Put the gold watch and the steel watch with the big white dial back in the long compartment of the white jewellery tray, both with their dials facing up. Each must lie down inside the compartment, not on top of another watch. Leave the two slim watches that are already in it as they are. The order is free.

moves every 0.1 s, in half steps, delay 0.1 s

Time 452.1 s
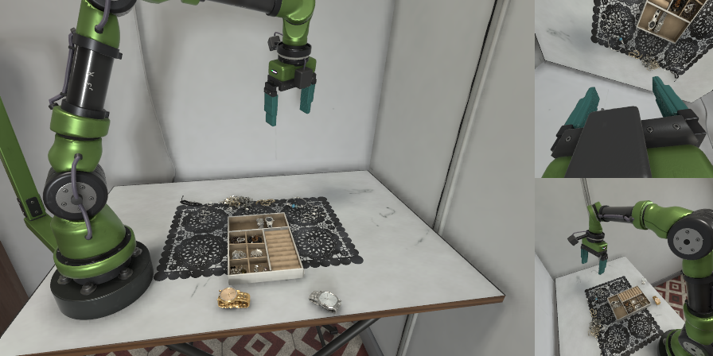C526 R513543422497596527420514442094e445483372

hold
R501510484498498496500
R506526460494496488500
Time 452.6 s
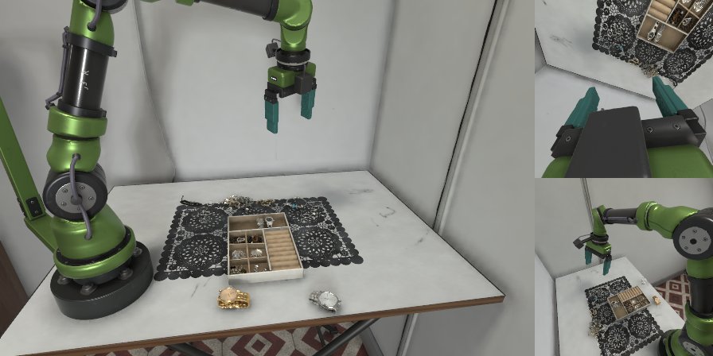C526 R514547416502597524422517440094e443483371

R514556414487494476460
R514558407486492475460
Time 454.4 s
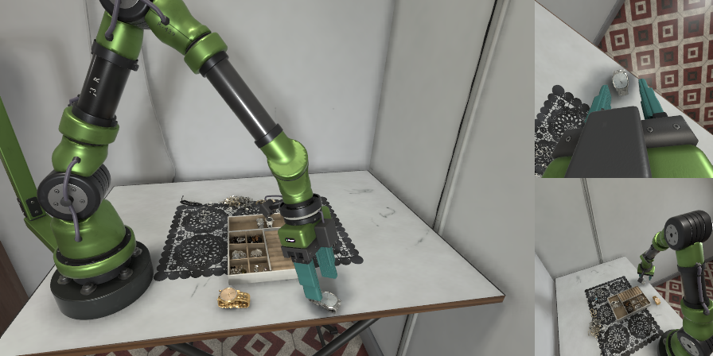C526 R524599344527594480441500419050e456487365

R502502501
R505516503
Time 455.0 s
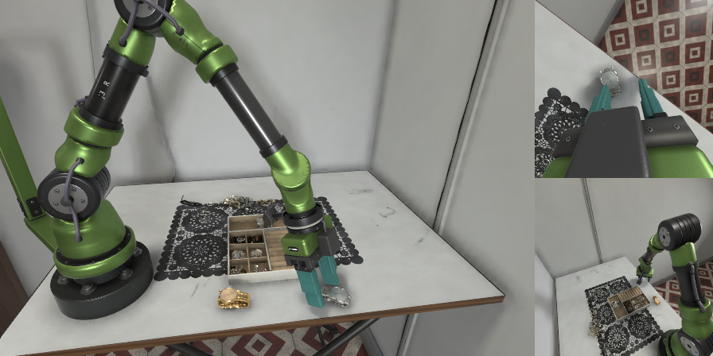C526 R526605345527594480441500419050e462491367

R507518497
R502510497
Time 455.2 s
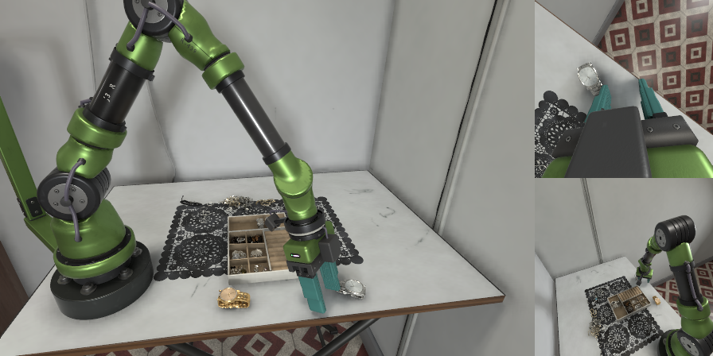C526 R526607345527594480441500419050e463492367

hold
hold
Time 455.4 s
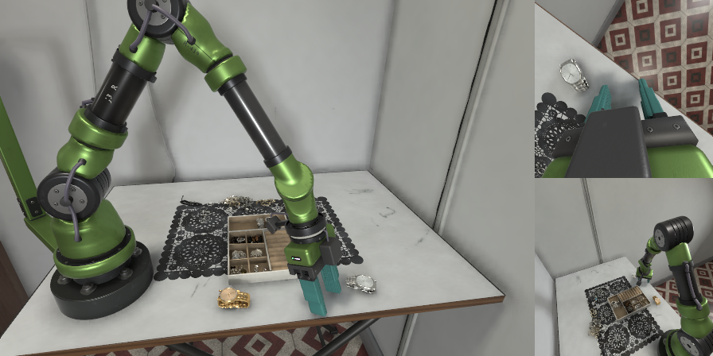C526 R527608345527594480441500419050e465492367

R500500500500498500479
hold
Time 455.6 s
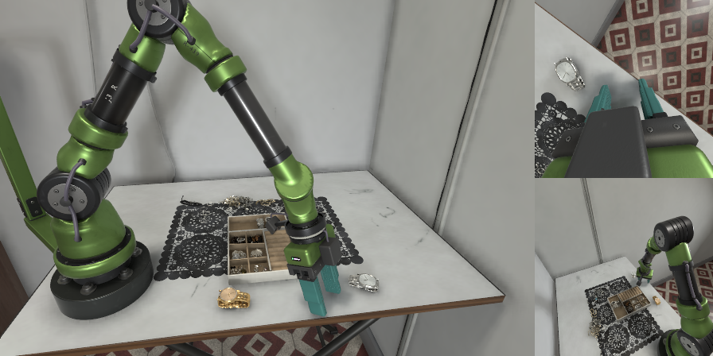C526 R526608345527594480441500419050e465492367

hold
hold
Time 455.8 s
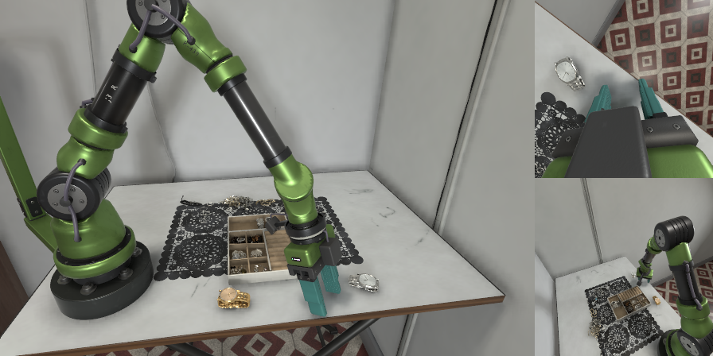C526 R526608345527594481442500419043e465492367

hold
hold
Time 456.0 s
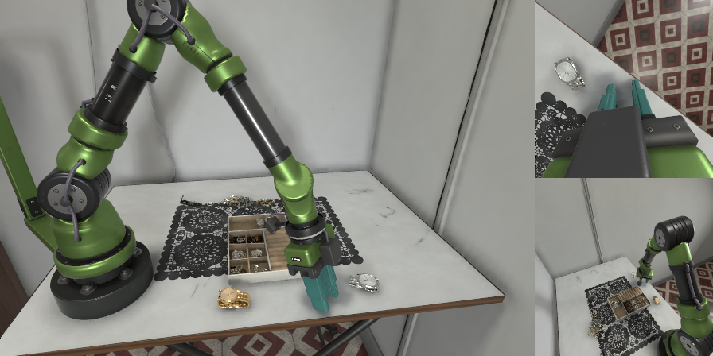C526 R526608345527594481442500419029e465492367

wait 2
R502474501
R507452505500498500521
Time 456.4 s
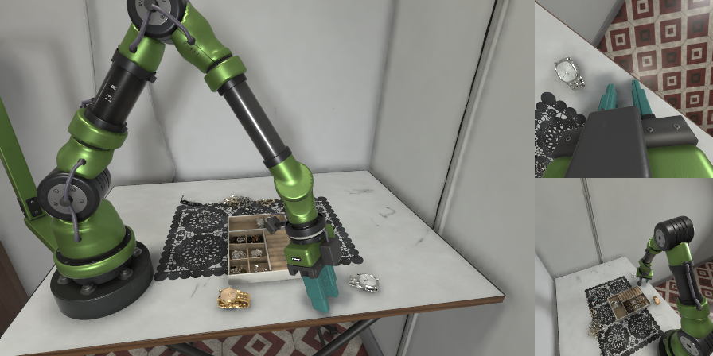C526 R526608345527594481442500419029e465492367

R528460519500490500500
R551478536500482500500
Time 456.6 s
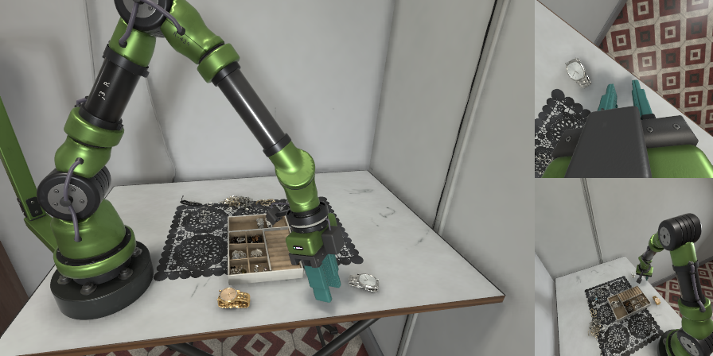C526 R528602346527594481443500418029e461490366

R560490540500480500500
R559496538498480499500
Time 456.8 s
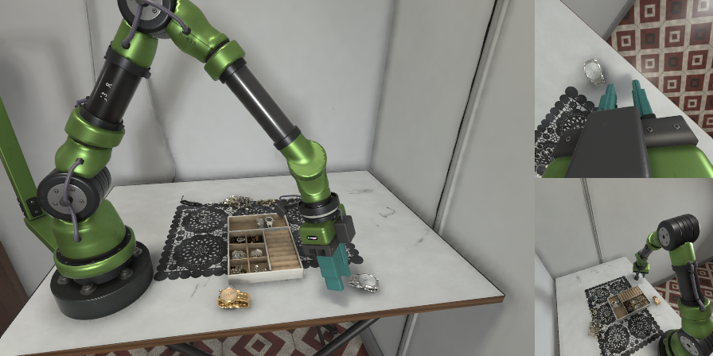C526 R536600351529594484451500413045e463492366

R549498532500482497500
R538500526501486498500
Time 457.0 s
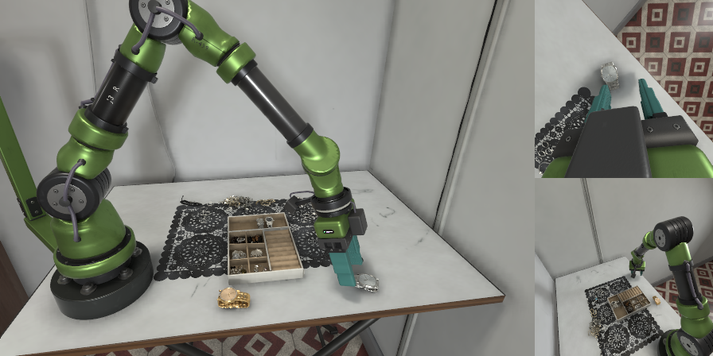C526 R540600354530594485456499410050e465493367

R521500515
R507500505500498500500
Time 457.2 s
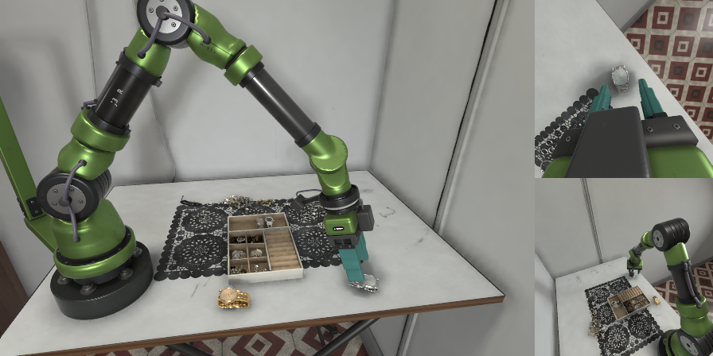C526 R544600357531594487460500408050e467494367

hold
hold
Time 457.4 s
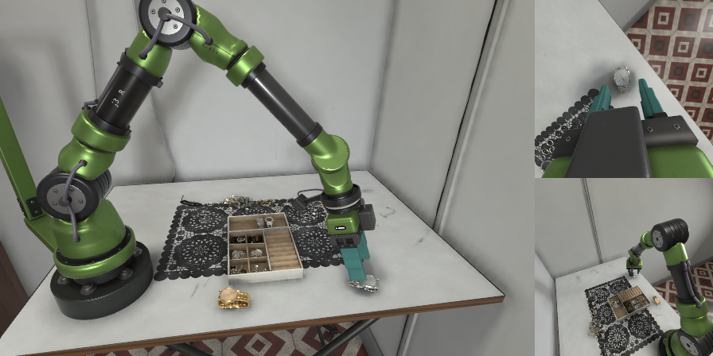C526 R544600357531594487461500408050e468495367

R506512499
R511526498500498500500
R514530498
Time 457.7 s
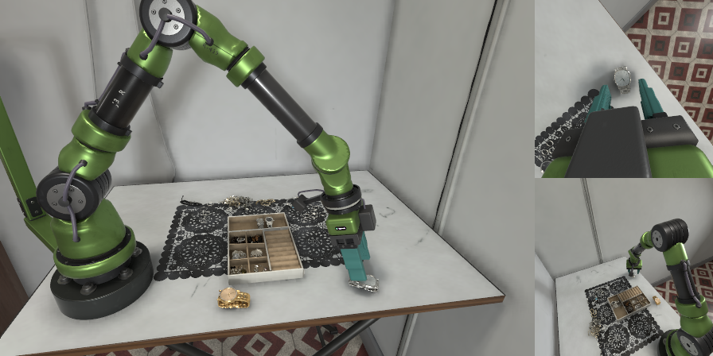C526 R545601357531594487461500408050e468495367

R512528496
R508524496
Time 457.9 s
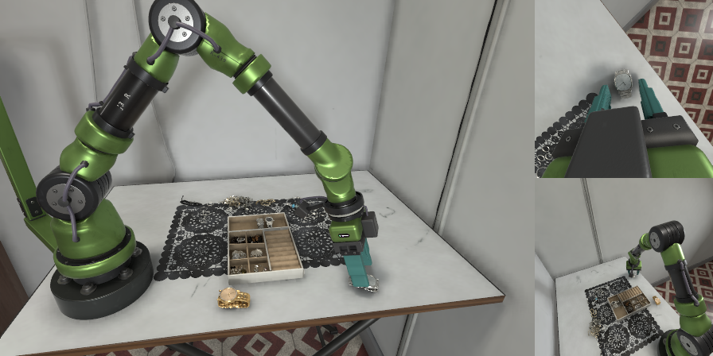C526 R546604356531594487462500408050e471497367

R507518497
R503510500
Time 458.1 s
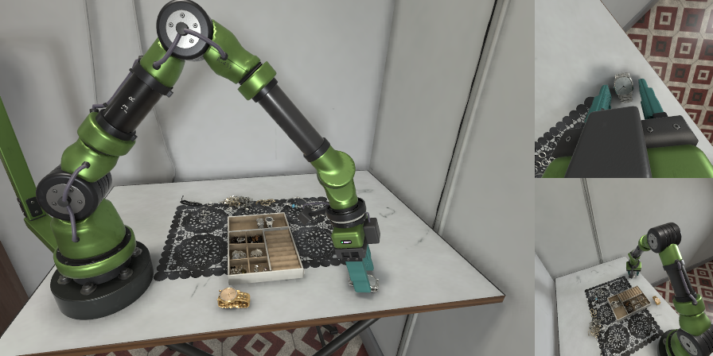C526 R547607356531594487461500408050e474500367

hold
hold
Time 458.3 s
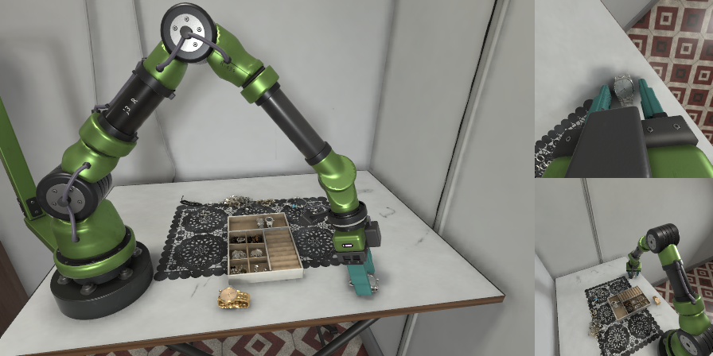C526 R548608356531594487461500408050e474500367

R500500500500500500479
hold
hold
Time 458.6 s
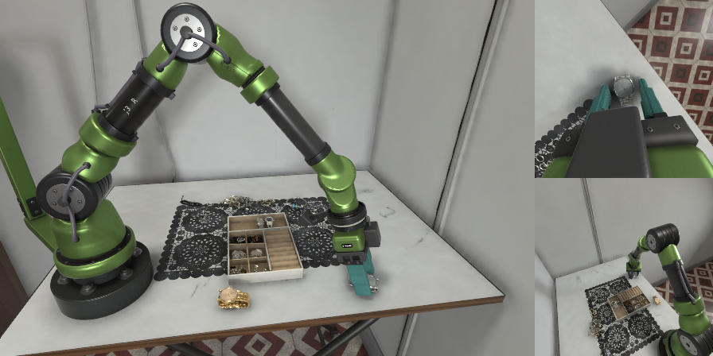C526 R548608356531594487461500408050e474500367

hold
hold
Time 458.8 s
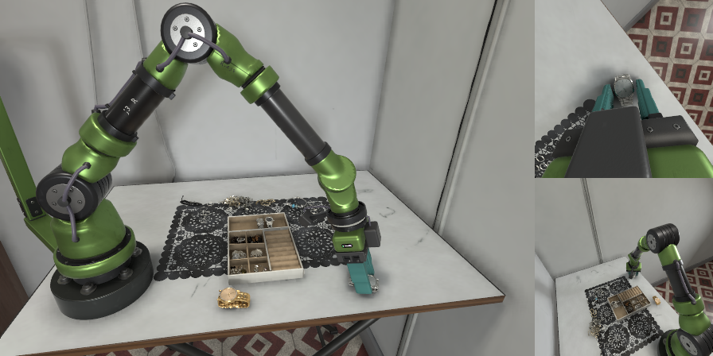C526 R548608356531594487461500408035e474500367

hold
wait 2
R500474500500500500505
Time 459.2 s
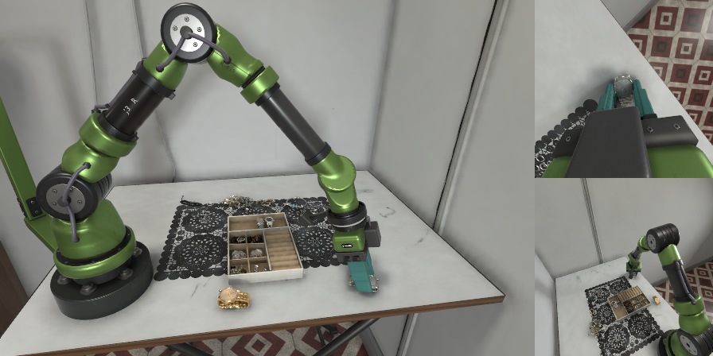C526 R548608356531594487461500408032e474500367

R496448502500496500500
R482436515500482500500
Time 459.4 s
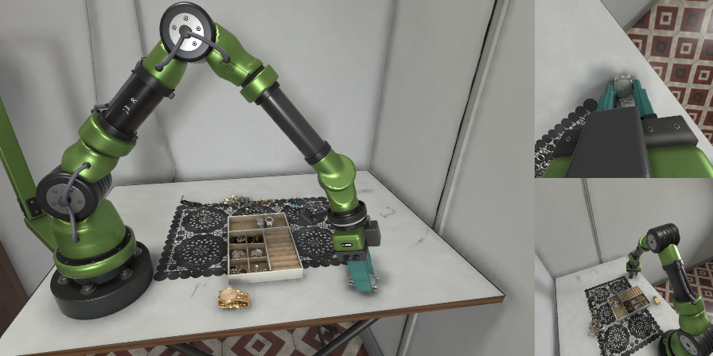C526 R548606356531594487461500408032e473499367

R465438529500464500500
R442458548500442500500
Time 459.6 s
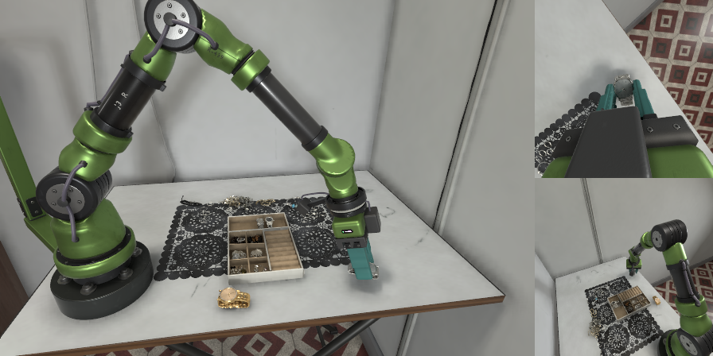C526 R546599357532594489467500406032e468495365

R423482561500422500500
R415494570500414500500e446470469
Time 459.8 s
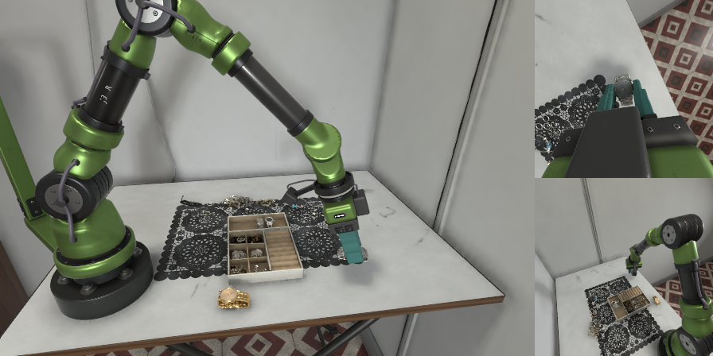C526 R540594362534594496488500401032e461490362

R412498570500414500500e450476484
R410500569500414500500e456482493
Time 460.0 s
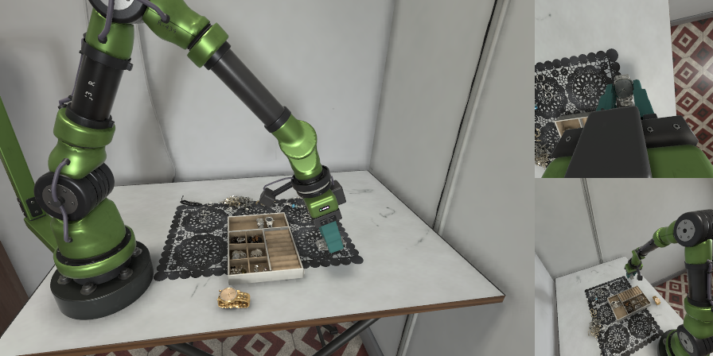C526 R530593370534594507520500402032e454486358

R410498569500414503500e461484500
R409498571500414503500e465488508
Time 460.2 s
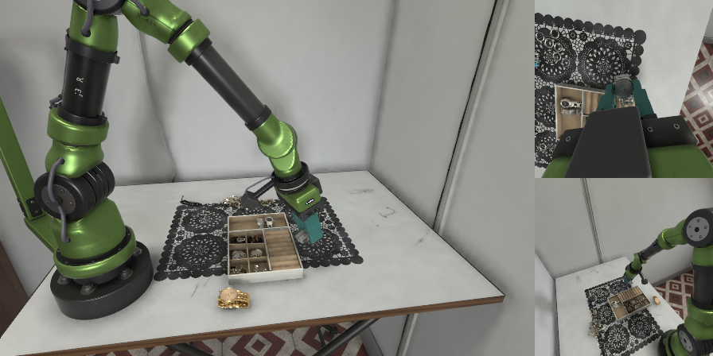C526 R520593377530594517551499414032e449484357

R407500570502414501500e468490514
R408500565502414501500e473492518
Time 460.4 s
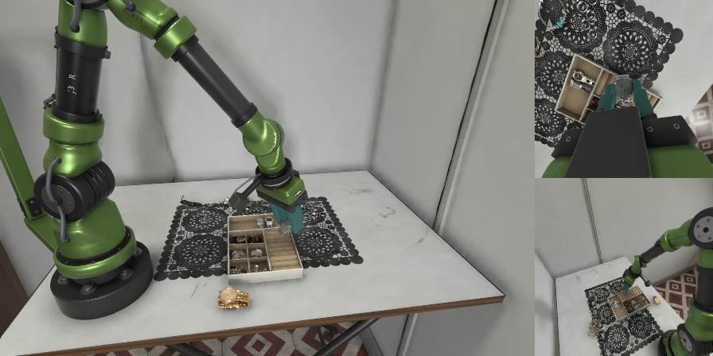C526 R510593385522594525576500435032e445482358

R410498562502416501500
R419502556500426500500
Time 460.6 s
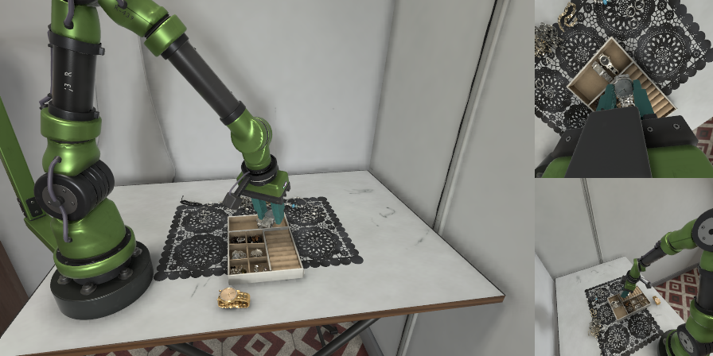C526 R498593394510594532595500470032e441481361

R432510545500438500500
R455524530502458501500
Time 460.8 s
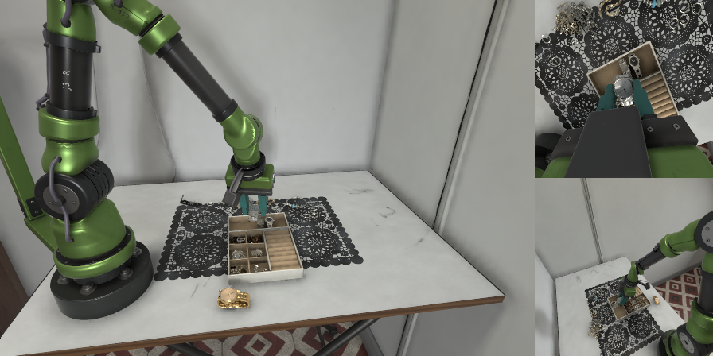C526 R491593398503594534600500491032e440481361

R477534516502478501500
R491524506
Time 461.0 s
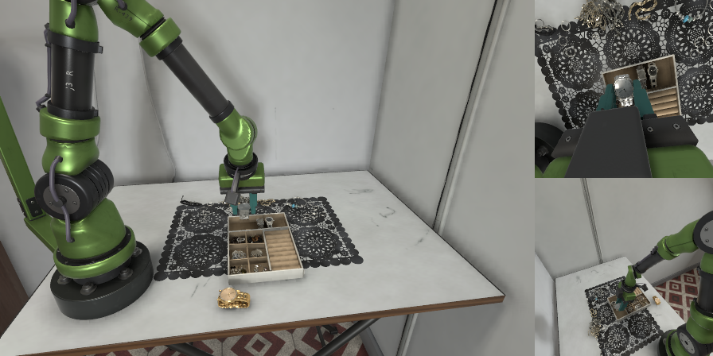C526 R485595402497594534600500508032e442481362

R497508500
R500500500
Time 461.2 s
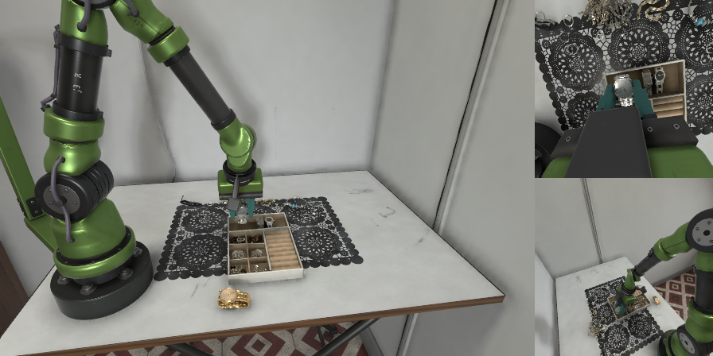C526 R484598403496594534599500512032e445482362

hold
hold
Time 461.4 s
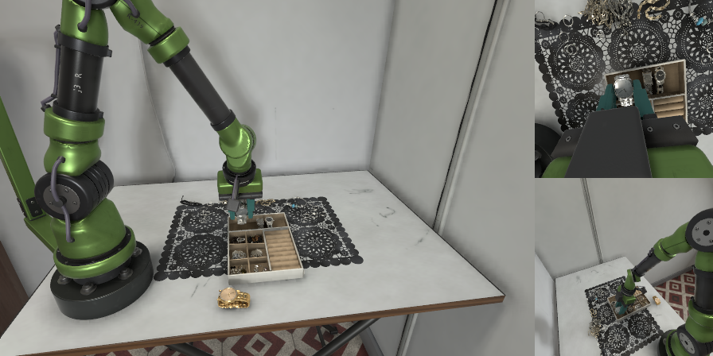C526 R484598403496594534599500512032e445482362

hold
R502510501498498499500
R504520501
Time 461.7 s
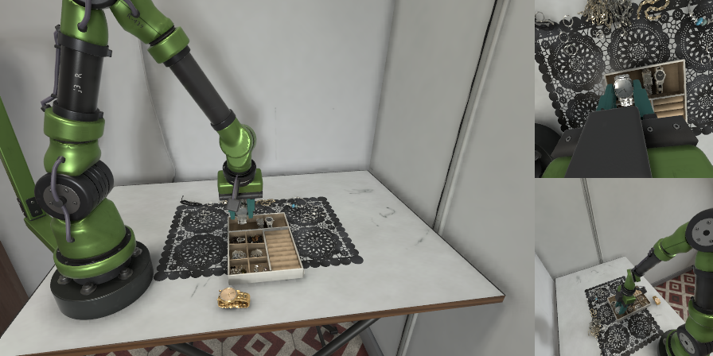C526 R484599403496594534599500512032e445482362

R504526501
R502526501
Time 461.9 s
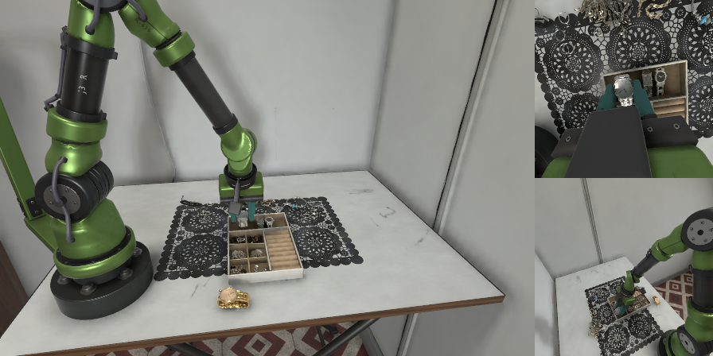C526 R485601403496594534599500513032e447483362

R500524500
R500520500499500502500
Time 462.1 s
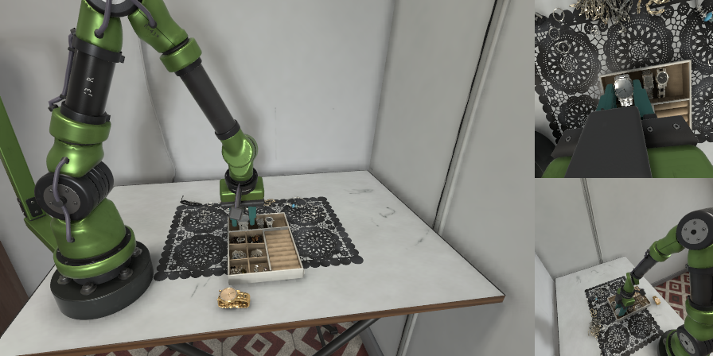C526 R485604403496594534599500513032e450484362

R500512500
hold
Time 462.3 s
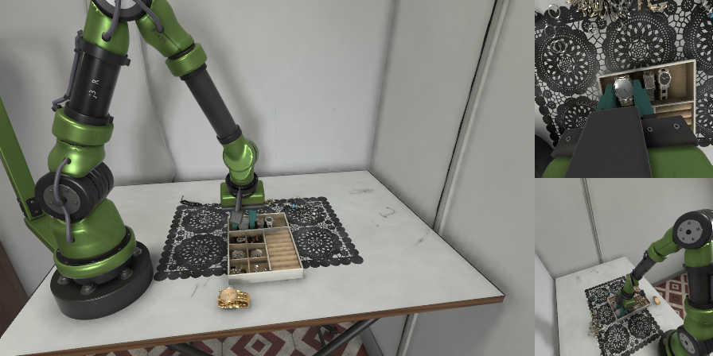C526 R485607403495594533599501513032e454486362

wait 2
R500500500500500500510
R500500500500500500506
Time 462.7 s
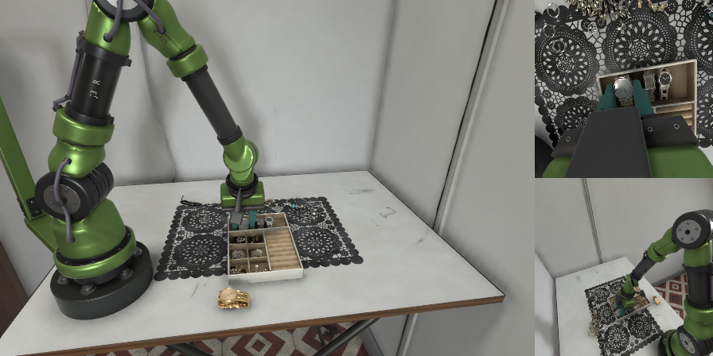C526 R485607403495594533599501513032e454486362

hold
hold
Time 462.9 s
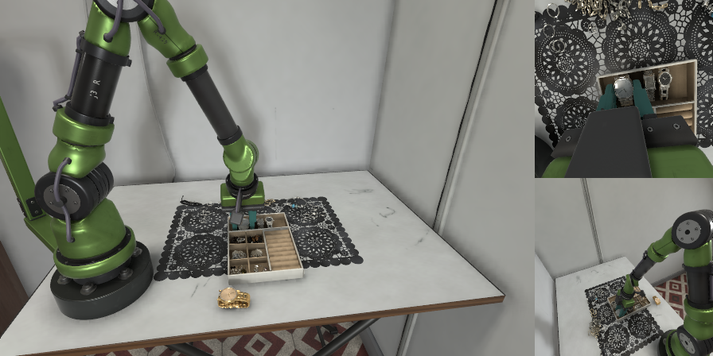C526 R485607403495594533599501513032e454486362

hold
hold
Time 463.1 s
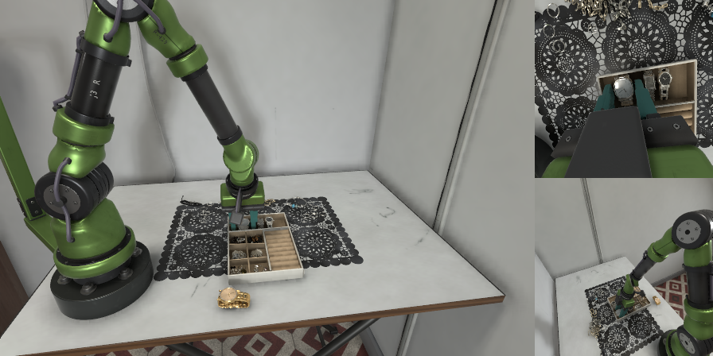C526 R485607403495594533599501513038e454486362

R500498500495498507500
R500496500487496518500
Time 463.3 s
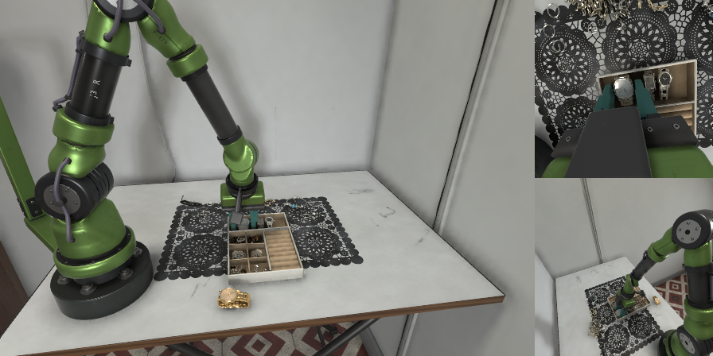C526 R485607403495594533599501513038e454486362

R500494500482496526500
R498494499479498530500
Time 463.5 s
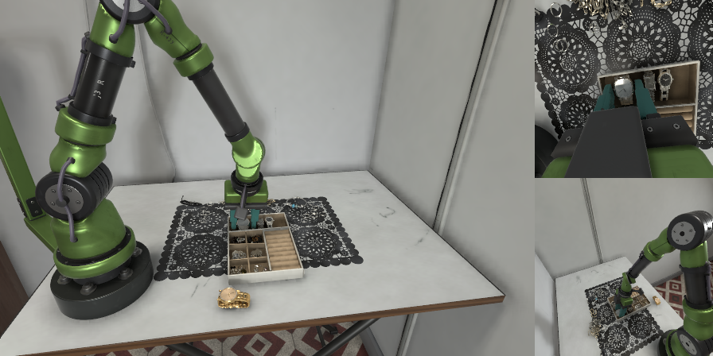C526 R485606403486595527598510514038e454486365

R500494497479498527500
R500494497482498522500
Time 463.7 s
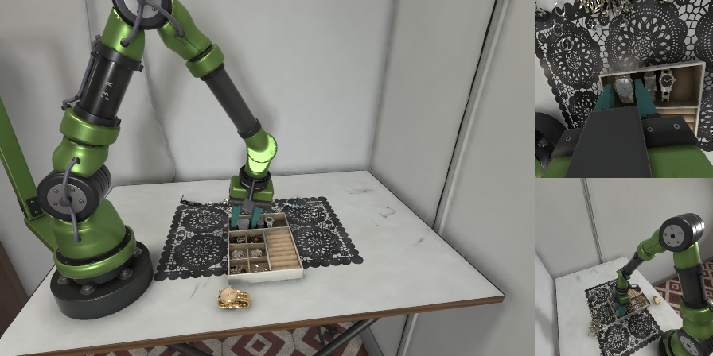C526 R485605403475595519597522513038e457488368

R494494498487498518500
R488496499492498511500
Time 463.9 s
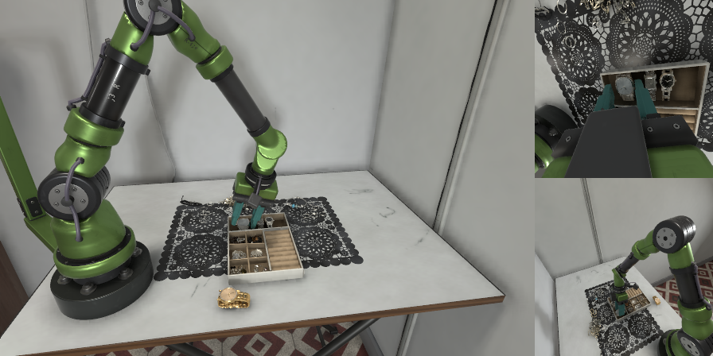C526 R485604402468594513594531513038e460490370

R484500499
R478500497499500502500
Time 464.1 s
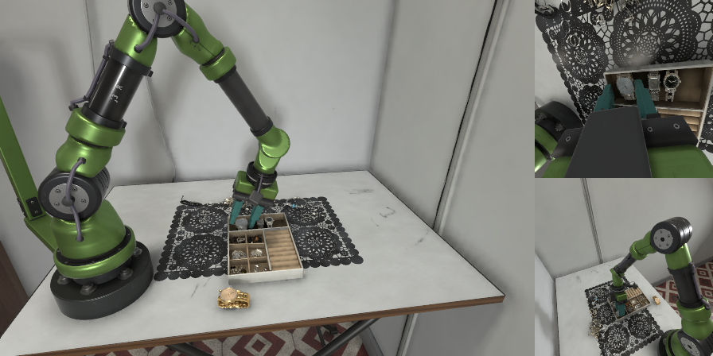C526 R483604402465593510593534512038e461491372

R480500498
hold
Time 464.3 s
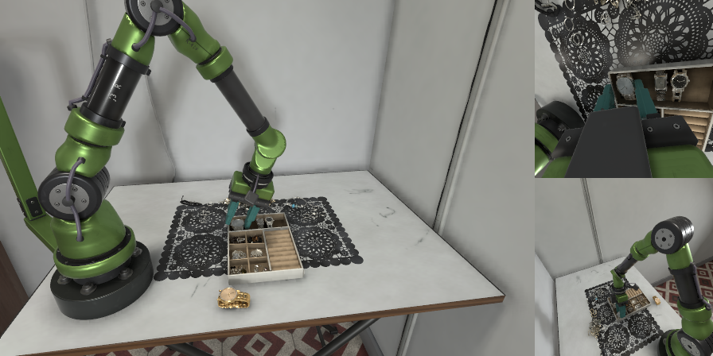C526 R481604402464593510593535512038e460490371

hold
hold
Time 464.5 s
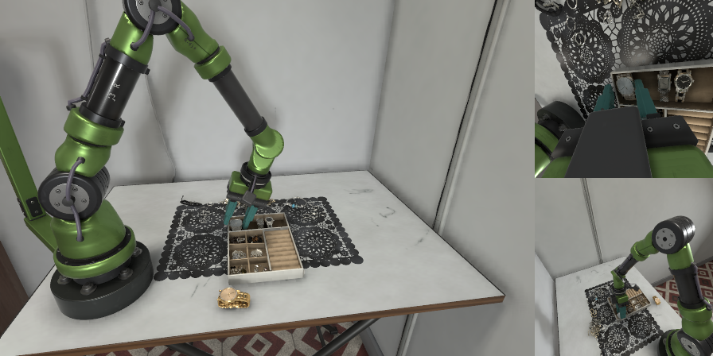C526 R480604402464593510593535512038e459490371

hold
hold
